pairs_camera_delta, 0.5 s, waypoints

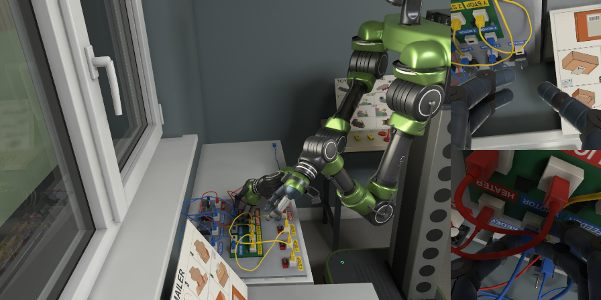R 43 235 1395, -47 74 49, 32 66 -68, 14, tips 0 -12 145, 12 23 147, -12 14 145. L 133 184 1095, -57 74 37, -20 31 -93, 22, tips 0 20 145, 12 -19 146, -12 -20 147. Base. Camera 877, -8 -90 -44

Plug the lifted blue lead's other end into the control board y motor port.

R: position x=+2 y=+16 z=+10 rotation rx=+0.3 ry=+0.1 rz=-0.3 grip=-13 thumb thumb_x=+0 thumb_y=+18 thumb_z=-8 index index_x=+0 index_y=+0 index_z=+0 middle middle_x=+0 middle_y=-24 middle_z=-12 | L: position x=+0 y=+0 z=+0 grip=+1 thumb thumb_x=+0 thumb_y=+0 thumb_z=+0 index index_x=+0 index_y=+0 index_z=+0 middle middle_x=+0 middle_y=+0 middle_z=+0 | base forward=+0 left=+0 turn_left=+0.0
